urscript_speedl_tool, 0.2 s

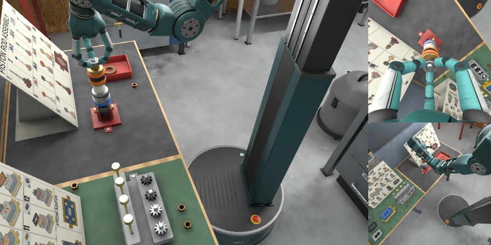R -239 522 729, 0 100 0, 48 0 -88, 24, tips 0 -19 151, 17 10 151, -19 11 151. Camera 1609, 3 73 68, 100 -4 0

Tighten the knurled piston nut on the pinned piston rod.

speedl(in_tool([0.000, 0.000, 0.000, 0.00, 0.00, 0.00]), a=5)
rq_move(220)
set_thumb([0.000, 0.000, 0.000])
set_index([0.000, 0.000, 0.000])
set_middle([0.000, 0.000, 0.000])
